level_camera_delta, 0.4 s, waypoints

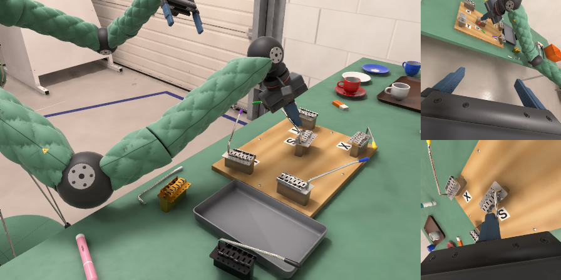R 234 455 860, 48 88 1, -83 45 -33, 0. L -79 286 1202, 28 61 -74, -75 -35 -57, 110. Camera 529, 0 51 86, 100 0 0

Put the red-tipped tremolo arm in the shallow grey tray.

R498468501509497535528 L500500500500500500500
